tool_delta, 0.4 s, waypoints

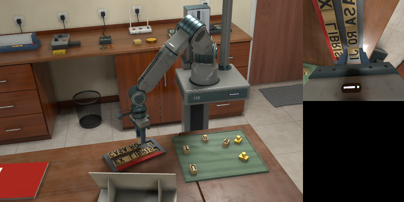R -94 867 1207, 0 100 -1, -48 1 88, 35. Base. Camera 928, -3 49 87, 100 5 0

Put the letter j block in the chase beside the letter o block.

R501500520500500500492 B500500500
